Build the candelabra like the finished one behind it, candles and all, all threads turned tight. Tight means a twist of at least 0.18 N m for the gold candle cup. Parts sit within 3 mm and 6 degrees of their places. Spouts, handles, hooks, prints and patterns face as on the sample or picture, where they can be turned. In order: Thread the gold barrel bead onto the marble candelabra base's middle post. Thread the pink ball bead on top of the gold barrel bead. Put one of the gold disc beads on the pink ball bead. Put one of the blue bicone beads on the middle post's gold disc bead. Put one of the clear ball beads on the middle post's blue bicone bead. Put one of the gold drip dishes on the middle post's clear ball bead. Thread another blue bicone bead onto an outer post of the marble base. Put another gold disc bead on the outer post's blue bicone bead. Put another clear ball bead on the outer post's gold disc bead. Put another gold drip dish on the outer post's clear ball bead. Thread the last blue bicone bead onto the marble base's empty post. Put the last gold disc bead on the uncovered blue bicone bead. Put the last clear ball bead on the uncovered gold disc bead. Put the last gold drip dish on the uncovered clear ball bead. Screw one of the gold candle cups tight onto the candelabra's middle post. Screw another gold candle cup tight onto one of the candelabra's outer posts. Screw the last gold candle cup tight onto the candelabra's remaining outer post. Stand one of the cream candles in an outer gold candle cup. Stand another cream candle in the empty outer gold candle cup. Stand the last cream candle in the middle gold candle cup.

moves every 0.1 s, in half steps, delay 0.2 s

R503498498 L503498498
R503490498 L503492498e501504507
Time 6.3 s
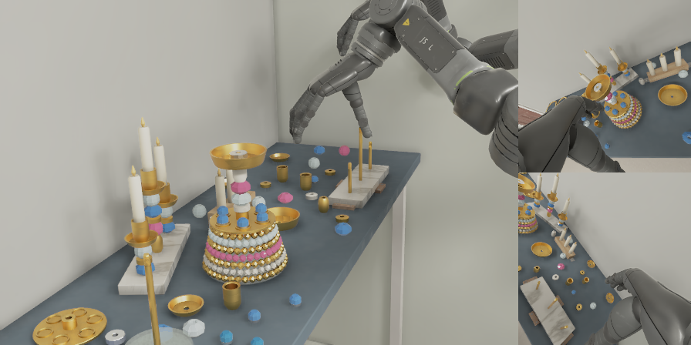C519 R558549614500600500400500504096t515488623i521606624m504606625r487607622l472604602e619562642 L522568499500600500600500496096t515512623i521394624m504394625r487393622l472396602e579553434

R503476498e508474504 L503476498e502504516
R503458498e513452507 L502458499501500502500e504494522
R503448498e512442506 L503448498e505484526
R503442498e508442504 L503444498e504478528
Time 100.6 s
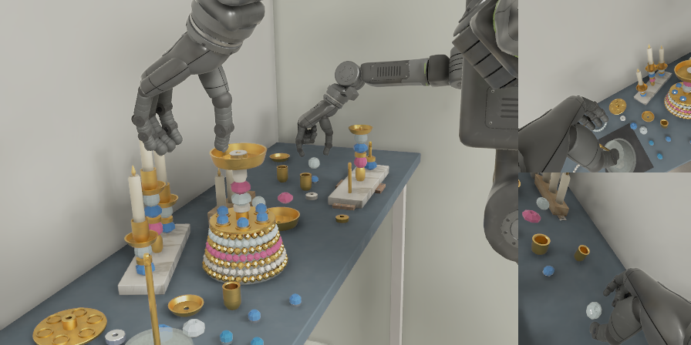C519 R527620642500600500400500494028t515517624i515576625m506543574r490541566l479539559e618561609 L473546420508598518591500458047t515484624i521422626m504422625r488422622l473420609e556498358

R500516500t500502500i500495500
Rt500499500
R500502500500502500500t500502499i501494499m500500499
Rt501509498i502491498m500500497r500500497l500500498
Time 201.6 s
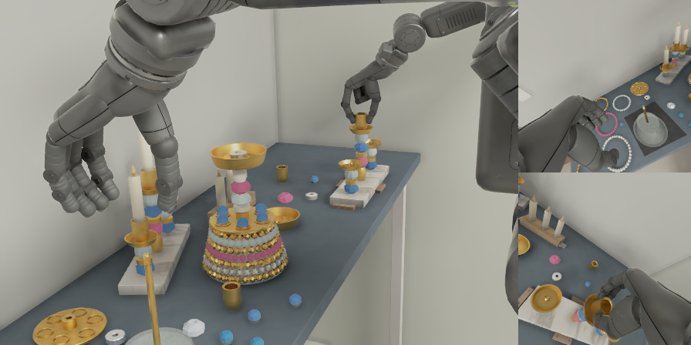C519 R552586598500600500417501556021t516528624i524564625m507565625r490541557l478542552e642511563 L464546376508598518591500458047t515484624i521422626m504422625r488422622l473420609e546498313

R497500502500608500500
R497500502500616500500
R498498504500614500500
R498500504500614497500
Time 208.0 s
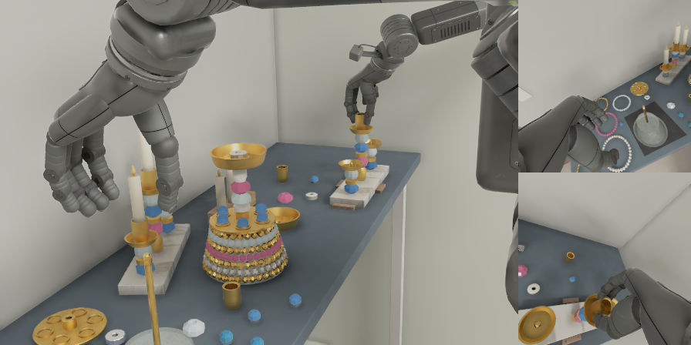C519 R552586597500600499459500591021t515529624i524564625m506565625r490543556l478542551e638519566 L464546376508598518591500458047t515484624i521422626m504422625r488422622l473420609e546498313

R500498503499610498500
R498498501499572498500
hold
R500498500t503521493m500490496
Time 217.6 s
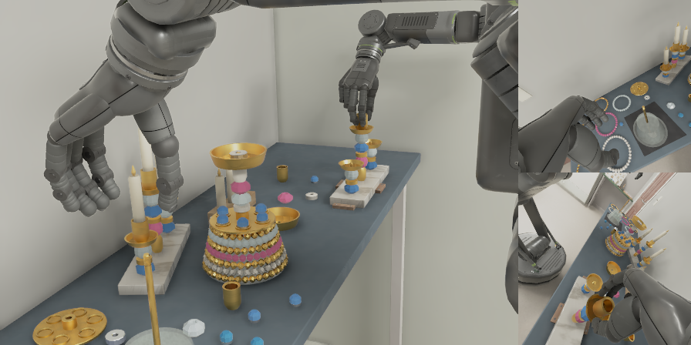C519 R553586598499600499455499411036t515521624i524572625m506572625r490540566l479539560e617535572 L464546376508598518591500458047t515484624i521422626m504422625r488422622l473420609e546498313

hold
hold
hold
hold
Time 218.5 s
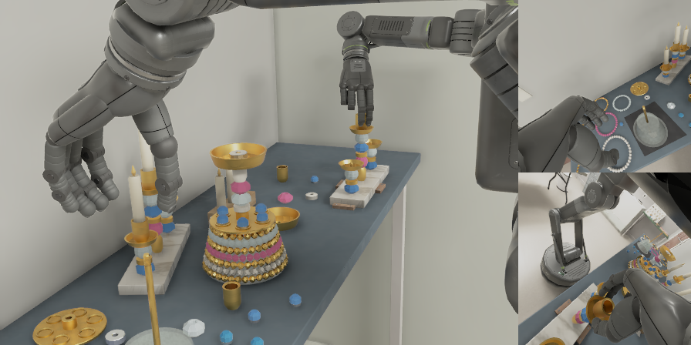C519 R553586598500600499489499401036t515521624i524572625m506572625r490540566l479539560e607538572 L464546376508598518591500458047t515484624i521422626m504422625r488422622l473420609e546498313

hold
Rt500504500i500496500m500496500
R497498500500502500500t500505500i500495500m500495500
R494498499502504499500i500495500m500495500
R492498499502506499500t500504500i500495500m500495500
R493500498501514502500t500504500i500496500m500501500
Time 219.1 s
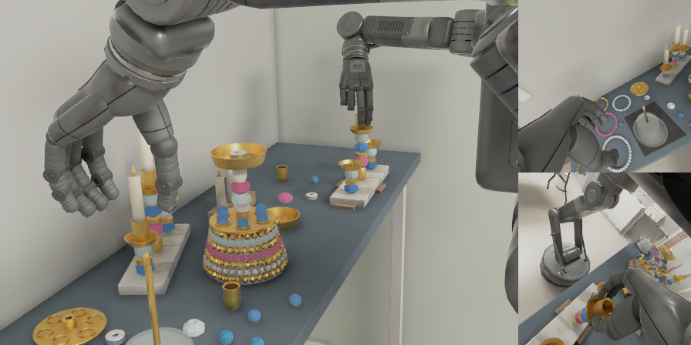C519 R553586598500600499488499401029t515525624i524568625m506569625r490540566l479539560e607538572 L464546376508598518591500458047t515484624i521422626m504422625r488422622l473420609e546498313

R494500499501534502500t500501500m500501500
R499500498500560500500t500506498i499498499m500496498l500500499
R499500498500588500500t501514496i499494498m500491497r500500497l500500498
R499500498498606501500t501516495i499493498m500491497l501500497
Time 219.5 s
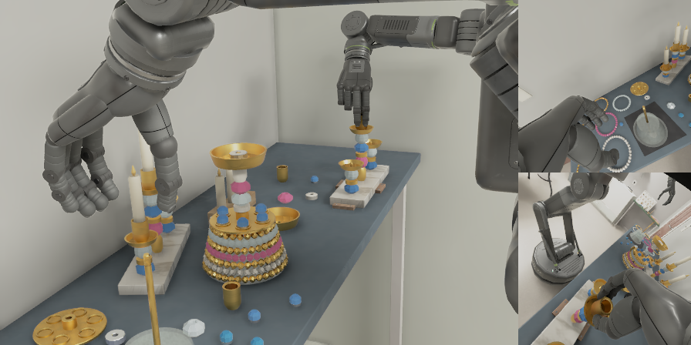C519 R552586598500600500471501404025t515526625i524565626m506568625r490540566l479539560e610538572 L464546376508598518591500458047t515484624i521422626m504422625r488422622l473420609e546498313

R499498498500614503500t501516496r500500497
R499498498501610502500t501518495i499492498r500500497l501501497
R498498497500602500500t502520494i498491497m499491497e573426474
R497498500500594500500t502519494r500500497l500500498
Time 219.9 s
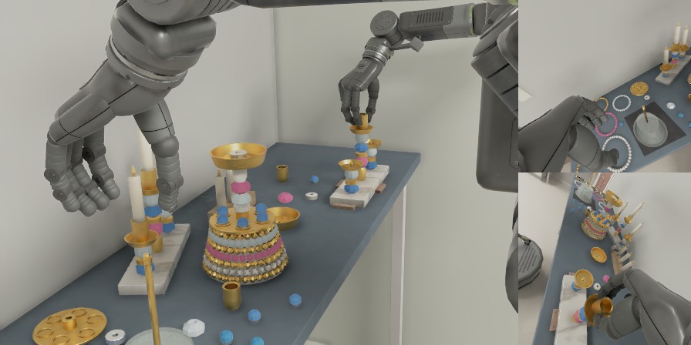C519 R552587598500600500414500449022t515528624i524564625m507566625r490540563l479539557e629529570 L464546376508598518591500458047t515484624i521422626m504422625r488422622l473420609e546498313

R497500500500582500500t503519494r500500497l500500498
R497498500501568502500l500500498
R497498500501562502500e513474490
R497500500500562500500t502517495i499492498r500501498l500501498
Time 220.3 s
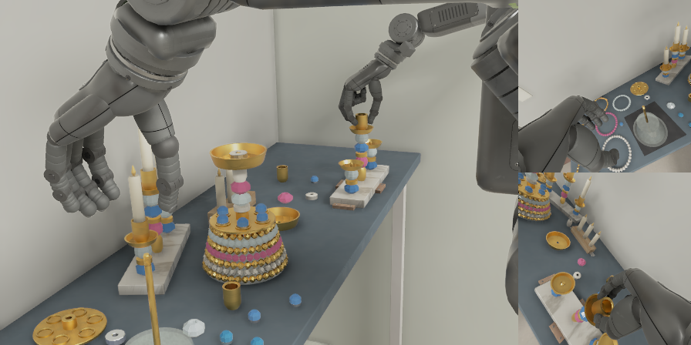C519 R552587597501600500401501510021t515529624i523564625m506566625r490540559l479539554e641516565 L464546376508598518591500458047t515484624i521422626m504422625r488422622l473420609e546498313

R497498500500562500500t502519494i499491497
R497500500500562500500
R497500500500564500500m500490496r499501499l500501499
R497500500499570498500t503518494e490534510
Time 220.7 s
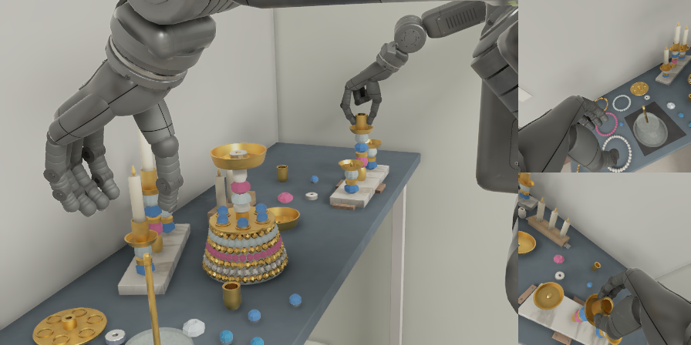C519 R552587597500600500414500551021t514529624i524564625m506566625r490541557l478540551e643511563 L464546376508598518591500458047t515484624i521422626m504422625r488422622l473420609e546498313

R496498501499586498500
R496498501500602500500r500502499
R497498502500612500500
R497498502500616500500
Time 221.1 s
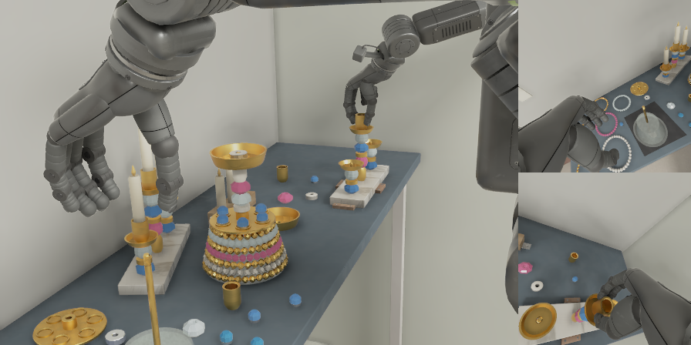C519 R552587597500600499453501588021t515529624i524564625m506566625r490542556l478541551e640517565 L464546376508598518591500458047t515484624i521422626m504422625r488422622l473420609e546498313

R497498502500616497500
R498498501500606497500
R497498500500566497500
hold
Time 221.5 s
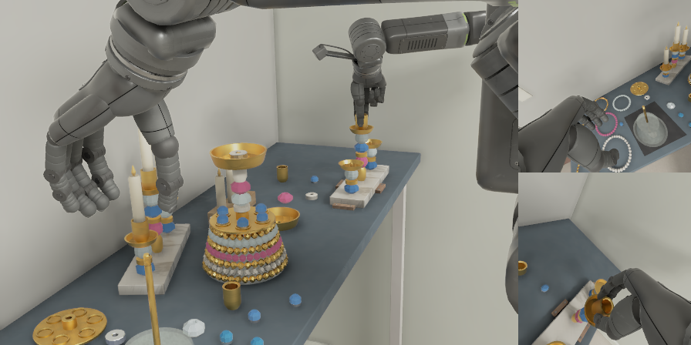C519 R551587598499600500531500595021t515529624i524564625m506566625r490543555l478541551e625533570 L464546376508598518591500458047t515484624i521422626m504422625r488422622l473420609e546498313

R499498498499506498500
hold
hold
hold
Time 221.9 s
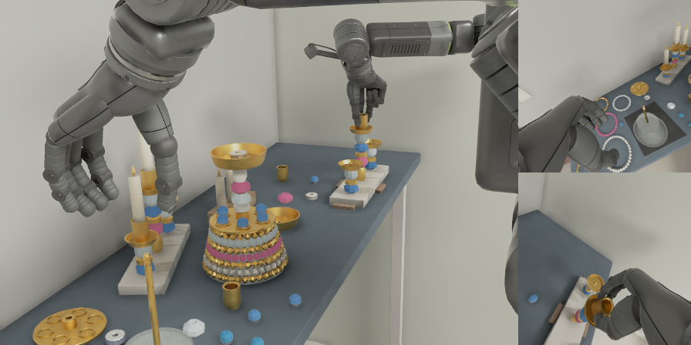C519 R551587598500600501549500587021t515529624i524564625m506566625r490543555l478541551e617539571 L464546376508598518591500458047t515484624i521422626m504422625r488422622l473420609e546498313

hold
R499496498
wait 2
R498496497500498500500t502513496i499494498m500493497
R498496497500492500500t501504499i500498499m500498499
R499496498500472500500t500499500i500501500m500501500
R500496500500450500500t500498500i500501500m500501500
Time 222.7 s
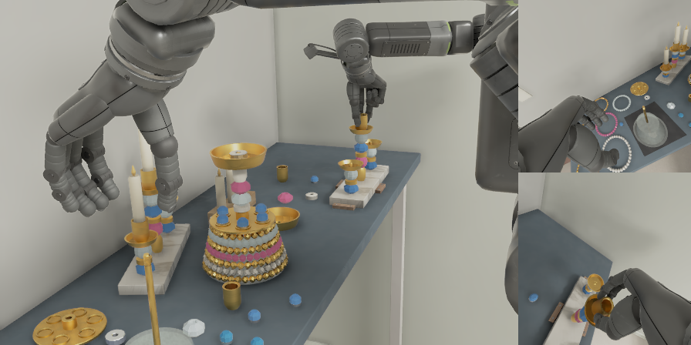C519 R551587597500600500548500588022t515529624i524565625m506566625r490543555l478541551e617539571 L464546376508598518591500458047t515484624i521422626m504422625r488422622l473420609e546498313

R502498499500424500500t500498500i500501500m500501500
R503498500500406500500t499498500i500502500m500502500
R504498499500398500500t499496500i500504500m500504500
R502498499498396501500i500503500m500503500
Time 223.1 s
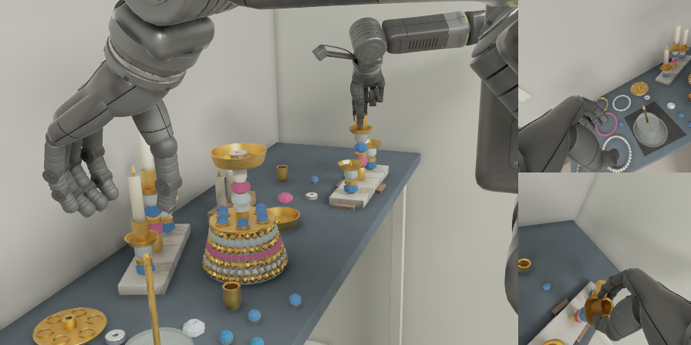C519 R551587597500600500509500600026t515526624i524567625m506568625r490543555l478541551e626533570 L464546376508598518591500458047t515484624i521422626m504422625r488422622l473420609e546498313

R502500499498402501500i500502500r500498502l500499502e556430472
R503500500498408501500t500499500i500502500r500499504l500499503
R501500502500418500500m500501500r500498507l501498506
R500498503500430500500i499501500
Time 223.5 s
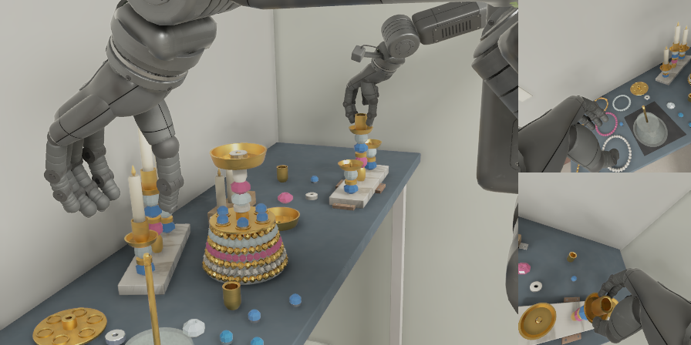C519 R552587597500600500441500581033t514523624i524570625m506571625r490542557l478541552e640517565 L464546376508598518591500458047t515484624i521422626m504422625r488422622l473420609e546498313

R500500503498438501500r500499504l501499504
R500498503498438501500r500500502
R500498503500438500500r500500502l500500502
R498500501500438500500r500500502
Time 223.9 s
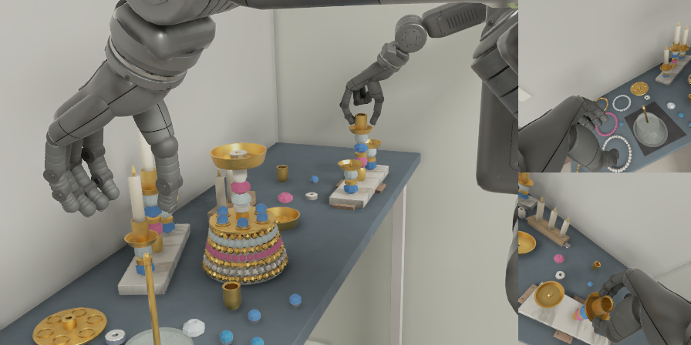C519 R552587597500600499409501542034t514522624i524571625m506572625r490541563l479539557e643512563 L464546376508598518591500458047t515484624i521422626m504422625r488422622l473420609e546498313

R497500500500442500500t501499500
R496500498501460502500
R497498500501482502500
R499500498
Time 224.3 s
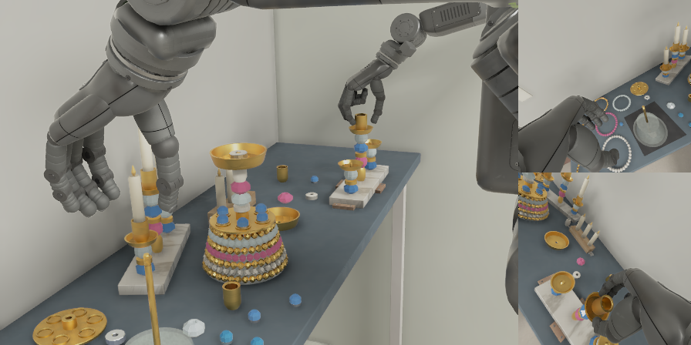C519 R552586597500600500400500502035t515522624i523572625m506572625r490541565l478539559e642516564 L464546376508598518591500458047t515484624i521422626m504422625r488422622l473420609e546498313

hold
Rt500501500m500498500
R496498501499502498500t500506500i500497500m500495500
R494498502499504498500t500509500
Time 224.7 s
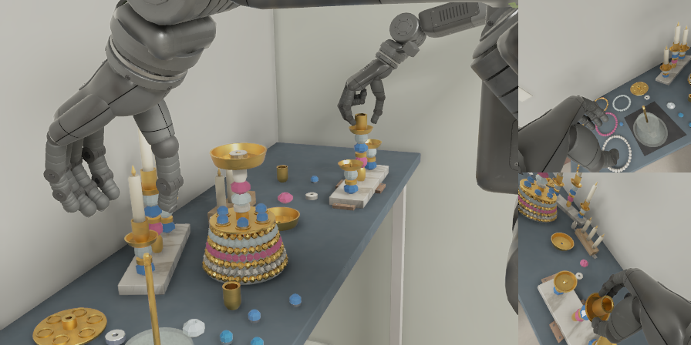C519 R552586597500600500400500498035t515521624i523572625m506572625r490541565l478539559e641516565 L464546376508598518591500458047t515484624i521422626m504422625r488422622l473420609e546498313

R492500503500506500500t500503501i500496501m500501500
R491500502500506500500t500502501i500497501m500502500
R493500501500506500500t500498500i500496500
R496500501500508500500t500503499i500498499m500497499
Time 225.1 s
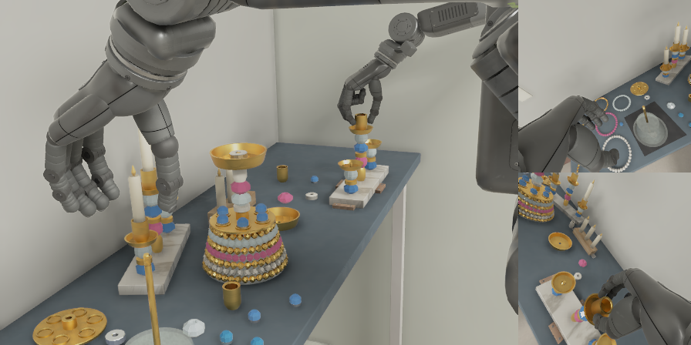C519 R552586597500600500400500502027t515527624i523568626m506570625r490541565l478539559e641517565 L464546376508598518591500458047t515484624i521422626m504422625r488422622l473420609e546498313

R497500500500526500500t501512497i500495498m500493498r500500498l501500499
R497500500500546500500t501516496i499494498m500492498r500500497l501501497
R497500500500558500500
R496500501500560500500t502516495i499493498m500495498r500500497l501500497
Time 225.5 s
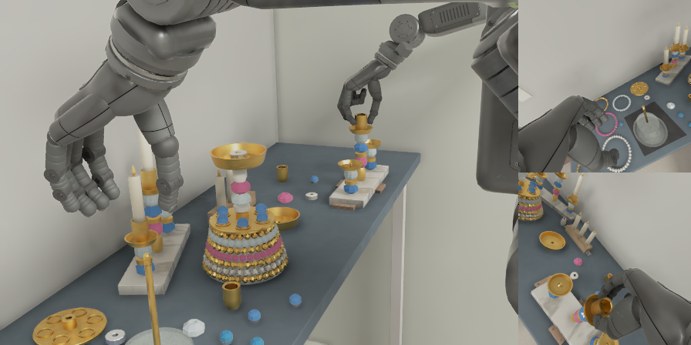C519 R552586597500600500401500515023t515528624i524565625m506567624r490541564l479539558e641516565 L464546376508598518591500458047t515484624i521422626m504422625r488422622l473420609e546498313

R496498501500562500500t503516495m500494498r500500497l500500498
R496500501500568500500t504517495i499492498l500500498
R494500502500576500500t504519494i498491497m500492497r500500497l500500498
R495498504500582500500l500501498
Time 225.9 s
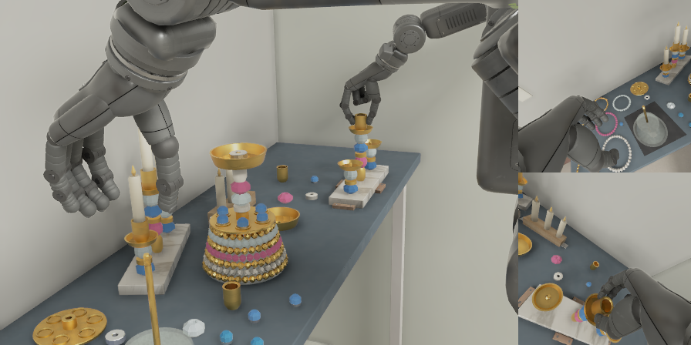C519 R551587597500600500417501555022t514529624i524565625m506567624r490541561l479540555e642512564 L464546376508598518591500458047t515484624i521422626m504422625r488422622l473420609e546498313

R495498504500590500500t505519494r500501497l500501498
R495498504502600499500l500501498
R498498504502604499500
R498498504500604500500t506519494i499492498r500501499l500501499e422582523
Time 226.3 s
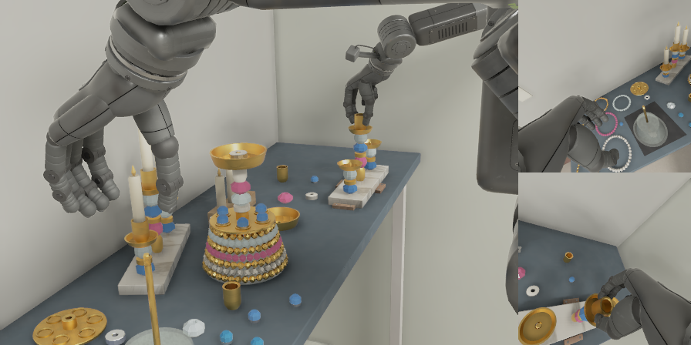C519 R551587597500600499462501592022t513529624i524565625m506566624r490541558l478541552e638518566 L464546376508598518591500458047t515484624i521422626m504422625r488422622l473420609e546498313

R500498503499604498500
R498498501500594497500t509519494r499501499
R500498500500560497500
R500498500500480500500t512519495m499490497
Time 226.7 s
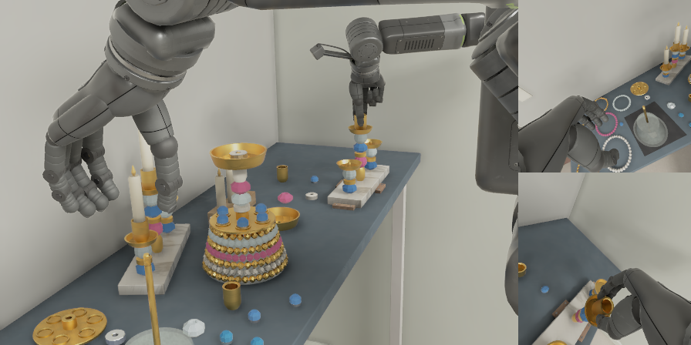C519 R551587598499600500533501594021t510529623i524564625m507567624r490542556l478542551e624534571 L464546376508598518591500458047t515484624i521422626m504422625r488422622l473420609e546498313

hold
Rt513519494i498493498r500501500
hold
hold
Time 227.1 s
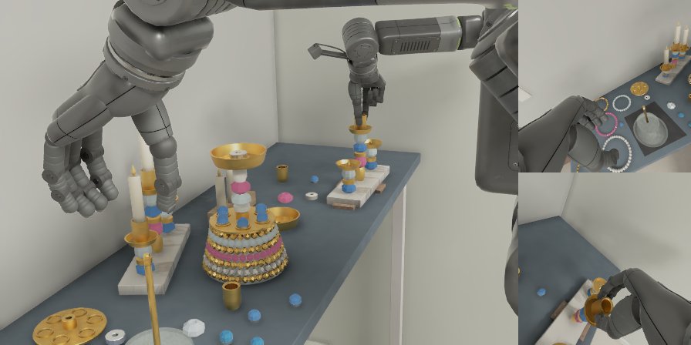C519 R551586598499600500532500595021t513529624i524565625m507567625r490542556l478542551e622536571 L464546376508598518591500458047t515484624i521422626m504422625r488422622l473420609e546498313

R497500500500498500500t506513497i499494499m499494498
R497500500500496500500t501503500i500499500m500499500
R497500500500496500500t500499500i500501500m500501500
R498500501500492500500t501499500i500501500m500501500
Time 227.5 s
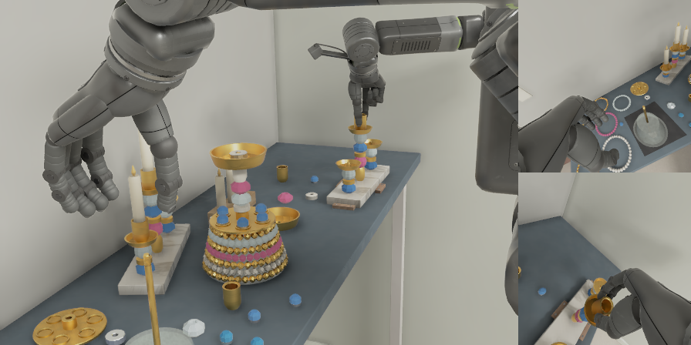C519 R551586598499600500530500595022t514529624i524565625m506567625r490543556l478542551e622536571 L464546376508598518591500458047t515484624i521422626m504422625r488422622l473420609e546498313

R500500500499472498500t501498500i500502500m500502500
R501500502499452498500t501498500i500503500m500502500
R501500502500438500500t501494500i500505500m500505500r500499502l500499501
R501500502500434500500t501495500m500503500r500497504l501497503
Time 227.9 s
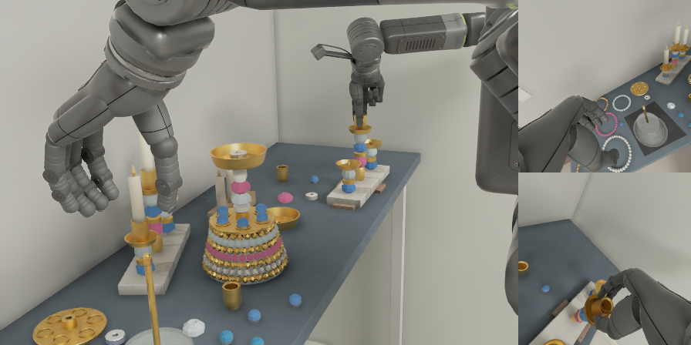C519 R551587598500600500516500599027t513527624i524567625m506569625r490543556l478542551e625534571 L464546376508598518591500458047t515484624i521422626m504422625r488422622l473420609e546498313

R500498500500432500500i499503500m500501500r500499503l500499504
R500498500500438500500r500499507l501499503
R500498500500458500500l500501504
Rr500499505
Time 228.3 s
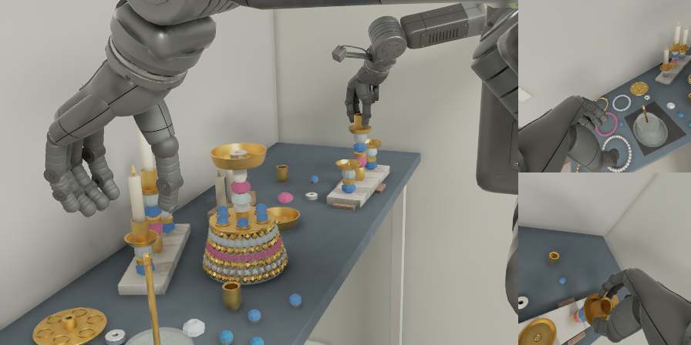C519 R551587598500600500470500595036t514522624i524572625m506572625r490541560l478540554e635524568 L464546376508598518591500458047t515484624i521422626m504422625r488422622l473420609e546498313

Rr500500502l500500503
hold
hold
hold
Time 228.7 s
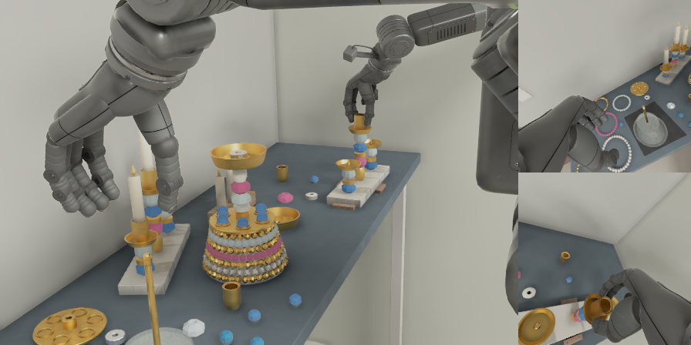C519 R551586598500600500458500591036t514521624i523572625m506572625r490540566l478540558e638519566 L464546376508598518591500458047t515484624i521422626m504422625r488422622l473420609e546498313

R497500502l501500501
hold
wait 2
R498500501500502500500t501506500i500495500m500495500
R498500501500504500500t501510500i500490500m500490500l500499500
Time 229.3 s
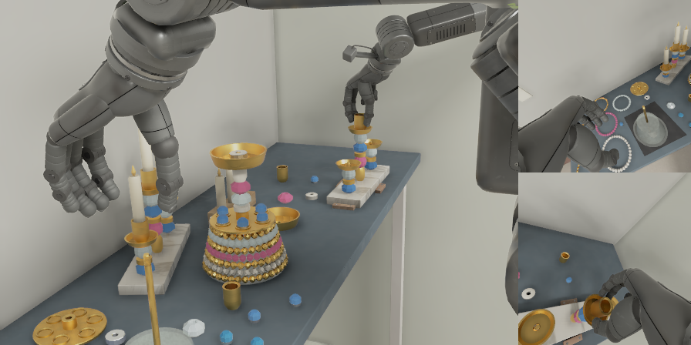C519 R551587598500600500458500591036t514521624i523572625m506572625r490541566l479540559e638520566 L464546376508598518591500458047t515484624i521422626m504422625r488422622l473420609e546498313

R498500501500506500500t501507498i500497499m500497499
R496498501500506500500t501516496i499494498m499494498r500500497l500500498
R496498501500506500500t502526491i498490497m499491496l501500497
R497498502500506500500t503527490i499488496m499489495r500500497
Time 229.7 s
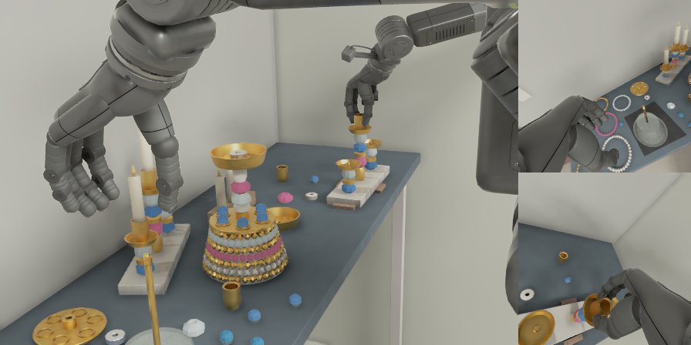C519 R551587598500600500461500592025t515527624i524566625m506566625r490540566l479539559e638520567 L464546376508598518591500458047t515484624i521422626m504422625r488422622l473420609e546498313

R497498502500506500500t504528490i499486496m500488495r500500497l501501497
R496498505500506500500
R496498505500512500500r500500497l500500498
R497498502500520500500r500501497l500500498
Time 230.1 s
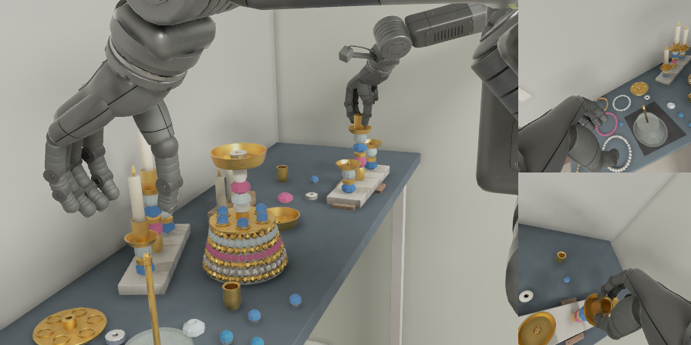C519 R551587598500600500465500594021t514529624i524565625m506565624r490540562l479540556e637521567 L464546376508598518591500458047t515484624i521422626m504422625r488422622l473420609e546498313

R497498502500526500500t505528489l500500498
R497498502500526500500i497488496r500501497l500501498
R498498504502526499500
R498498504502526499500t509528489m499488495r500501498l500501499
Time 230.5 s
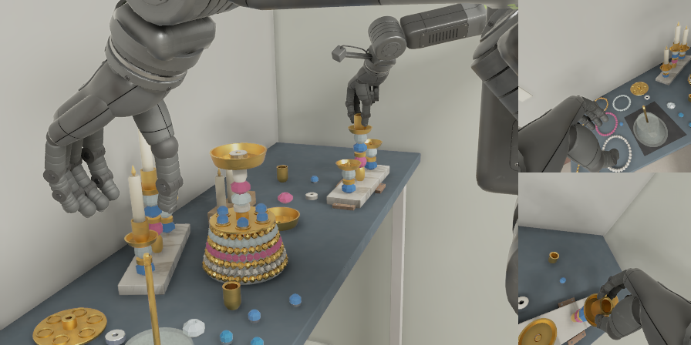C519 R551587598500600499479501598021t512529624i524564625m506565624r490541558l479540553e635524568 L464546376508598518591500458047t515484624i521422626m504422625r488422622l473420609e546498313

R498498504500526500500
R500498503500524500500
R500498503500520500500t512528490m499487495r499501499l500501499
R501498504500514500500
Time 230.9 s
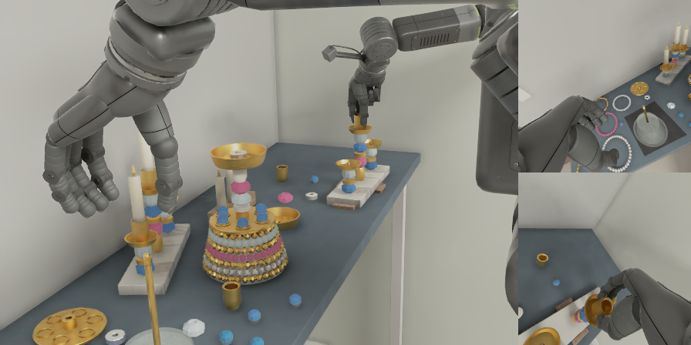C519 R551587598500600499496501600020t510529623i524563625m506566624r490542556l478541552e631528569 L464546376508598518591500458047t515484624i521422626m504422625r488422622l473420609e547498313

R498500501500496500500t514528489
hold
Rt515529489m500486494
hold
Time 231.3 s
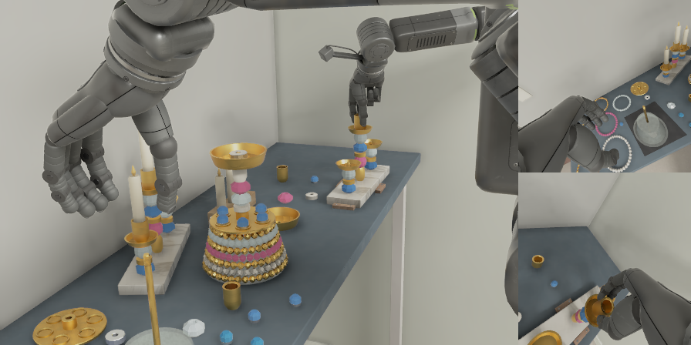C519 R550587598500600500498500600020t509529623i524563624m506566624r489543556l478542551e630530570 L464546376508598518591500458047t515484624i521422626m504422625r488422622l473420609e546498313

hold
Rt510519495i498493498m499491497
R498500501500500500500t502505499i500498499m499498499
Rt500499500i500501500m500501500
R500496500t501499500i500502500m500501500
R502478499t501499500i500502500m500502500
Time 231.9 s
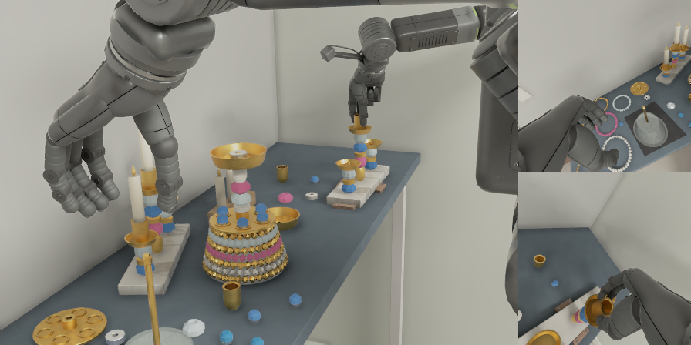C519 R551587598499600500497500600022t509528624i524564624m506567625r489543556l478542551e630529569 L464546376508598518591500458047t515484624i521422626m504422625r488422622l473420609e546498313

R500458500500502500500t501498500i500503500m500502500
R488450504t502492500i500507500m500506500r500499502l500499501
R469458509500498500500t504488500i500513500m500512500r501497503l501498505
R442482517500492500500t504488500i500512500m500512500r500498506l501499503
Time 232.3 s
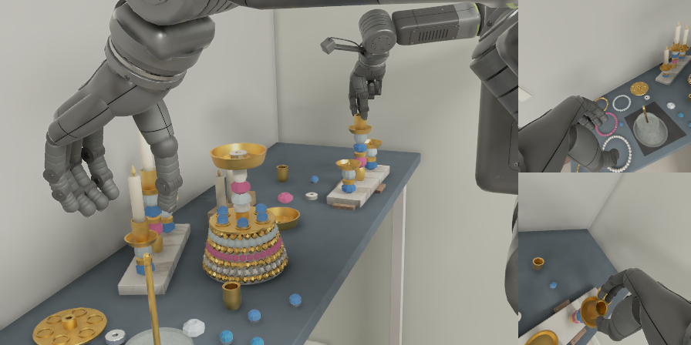C519 R551581598499600500498500600028t509525624i524567625m506569625r489543556l478542551e631528569 L464546376508598518591500458047t515484624i521422626m504422625r488422622l473420609e546498313

R422510527500486500500m500507500r500499504l501499505
R417544534500480497500t502497501i500503501l501499504
R421568538502478499500r500500502
R424578539500482500500r500500502l500499502
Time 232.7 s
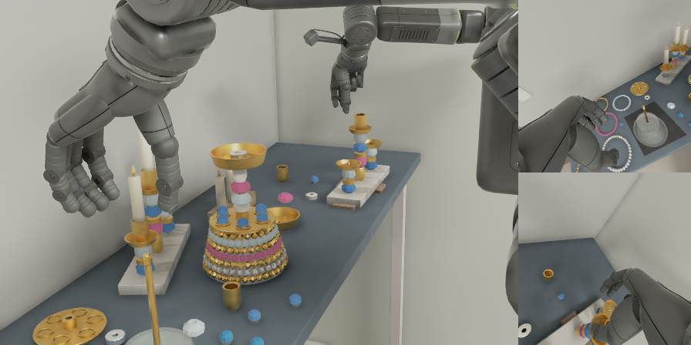C519 R539579602499600499491501600053t514513624i524580625m506581625r490540561l478540556e622535571 L464546376508598518591500458047t515484624i521422626m504422625r488422622l473420609e546498313

R424576539501488502500r500500502l500500502
R421574536503486500500r500500502
R423574534503480500500r500500502e427536488
R426572532501476502500r500500502
